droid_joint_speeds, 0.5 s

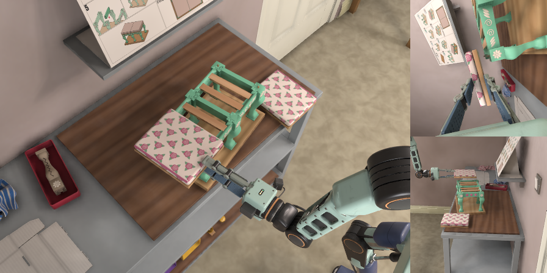R joints -39 49 -5 123 38 -81 89, 622 198 1012, 100 -4 0, 0 0 -100, 32. Torso joints 369. Base. Camera 373 614 1966, 28 -44 -85, -82 -57 2

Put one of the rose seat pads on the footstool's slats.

[0.32, 0.03, -0.28, 0.22, -0.58, -0.14, 0.37, 1.00, -0.001, 0.000, 0.000, 0.000]
